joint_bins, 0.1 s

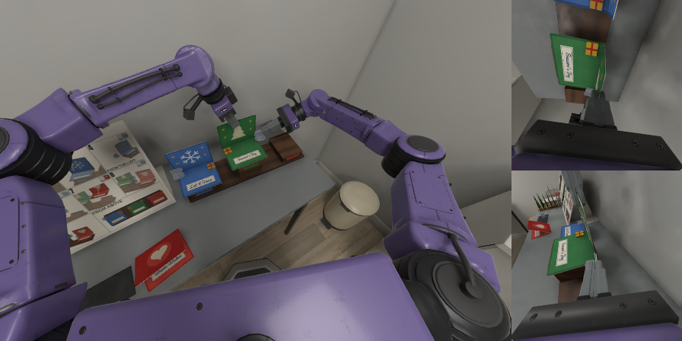R joints 83 41 86 63 1 -84 109, 605 -128 114, -9 91 -41, 99 12 5, 0. L joints 108 21 81 79 -45 -83 6, 574 -13 193, 15 -33 -93, 96 28 5, 0. Torso joints 692. Base. Camera 120 -12 576, 55 -9 -83, -16 -99 0

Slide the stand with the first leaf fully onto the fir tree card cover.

127 121 131 117 131 115 131 0 128 128 128 128 128 128 128 0 128 128 128 128
